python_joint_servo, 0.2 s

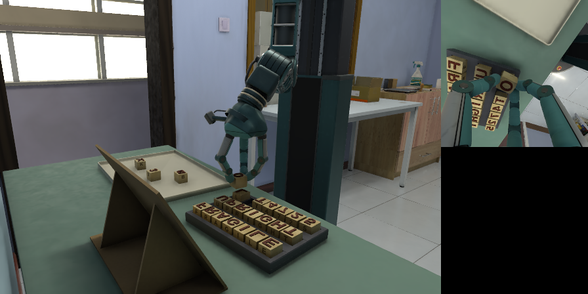R joints -31 3 99 -29 -75 -133, 419 143 75, -1 -1 -100, -96 26 1, 21, tips 0 -37 152, 9 5 152, -9 5 152. Torso joints 770. Base. Camera 960 600 332, -69 -68 -27, -70 71 1
arm.servo_j([-0.536, 0.060, 1.722, -0.500, -1.304, -2.327])
arm.gripper.move(0.021)
arm.move_thumb(0.000, -0.037, 0.152)
arm.move_index(0.009, 0.005, 0.152)
arm.move_middle(-0.009, 0.005, 0.152)
torso.move(0.770)
base.move(0.000, 0.000, 0.000)

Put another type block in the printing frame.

arm.servo_j([-0.587, 0.086, 1.676, -0.445, -1.229, -2.411])
arm.gripper.move(0.006)
arm.move_thumb(0.000, -0.022, 0.148)
arm.move_index(0.002, 0.001, 0.149)
arm.move_middle(-0.002, 0.001, 0.149)
